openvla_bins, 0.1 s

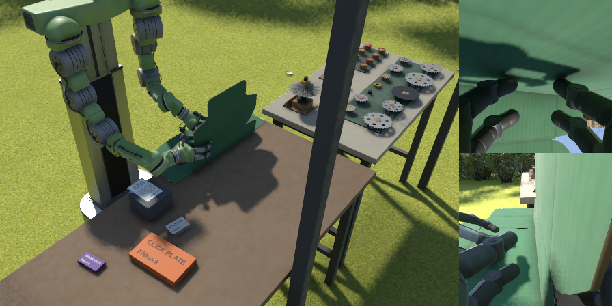R -104 -36 1819, 69 -31 66, 72 43 -54, 33, tips 18 -24 147, 18 24 147, -18 24 146, -18 -24 146. L -74 -84 1994, 80 56 22, 21 -61 77, 34, tips 19 24 146, 18 -26 147, -18 -24 147, -18 25 147. Base. Camera 2002, 1 -78 -63

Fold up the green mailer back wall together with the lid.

124 127 132 118 132 119 61 128 128 128 128 128 128 128 128 128 128 128 128 128 128 128 128 128 128 74 128 128 128 128 128 127 128 128 128 128 128 128 128 128 128
